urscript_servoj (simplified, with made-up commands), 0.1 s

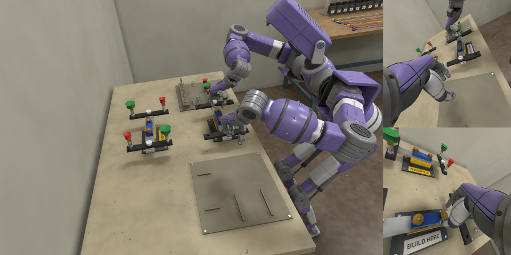R joints 144 30 -102 117 75 -100 119, 499 -91 125, 0 0 -100, 81 -59 0, 21, tips 15 22 124, 16 72 125, 6 43 74, -10 40 66. L joints 135 65 -82 95 119 -79 -36, 506 247 196, 0 0 -100, -38 93 0, 42, tips 15 -18 124, 24 -75 126, 6 -75 125, -10 -40 66. Torso joints 349. Base. Camera 706 982 825, -5 -80 -60, -99 13 -9
right: servoj([2.5129, 0.5189, -1.7834, 2.0393, 1.3019, -1.7382, 2.0856])
right: rq_move(199)
right: set_thumb([0.015, 0.022, 0.124])
right: set_index([0.016, 0.072, 0.125])
right: set_middle([0.006, 0.043, 0.074])
right: set_ring([-0.010, 0.040, 0.066])
left: servoj([2.3511, 1.1362, -1.4348, 1.6496, 2.0700, -1.3722, -0.6203])
left: rq_move(144)
left: set_thumb([0.015, -0.018, 0.124])
left: set_index([0.024, -0.075, 0.126])
left: set_middle([0.006, -0.075, 0.125])
left: set_ring([-0.010, -0.040, 0.066])
set_torso([0.349])
set_base([0.000, 0.000, 0.0000])

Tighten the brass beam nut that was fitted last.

right: servoj([2.5053, 0.5492, -1.7706, 2.0791, 1.2519, -1.6655, 1.9558])
right: set_index([0.015, 0.072, 0.125])
left: rq_move(145)
left: set_thumb([0.015, -0.019, 0.124])
set_base([0.000, 0.000, 0.0003])
